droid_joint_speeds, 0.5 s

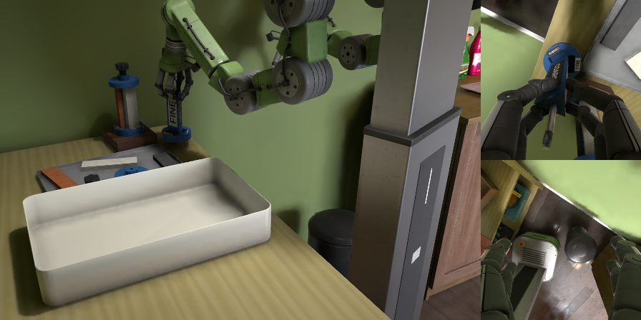R joints 13 -30 93 56 75 -156 135, 457 -250 146, 7 11 -99, 23 -97 -9, 126, tips 18 -74 147, 18 74 147, -18 74 147, -18 -74 147. L joints -1 -6 62 74 113 159 27, 537 176 160, 22 -5 -97, -7 100 -6, 7, tips 18 11 145, 18 -12 145, -18 -13 145, -18 12 144. Torso joints 686. Base. Camera -529 1033 580, 62 -66 -42, -73 -68 0

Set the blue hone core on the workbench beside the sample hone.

[0.00, -0.01, 0.03, -0.02, 0.01, -0.02, 0.01, 0.00, 0.000, 0.000, 0.000, 0.000, 0.000, 0.000, 0.000, 0.000, 0.000, 0.000, 0.000, 0.000, 0.03, -0.03, -0.03, -0.03, 0.25, -0.24, 0.18, 1.00, 0.000, 0.000, 0.000, 0.000, 0.000, 0.000, 0.000, 0.000, 0.000, 0.000, 0.000, 0.000, -0.007, 0.000, 0.000, 0.000]
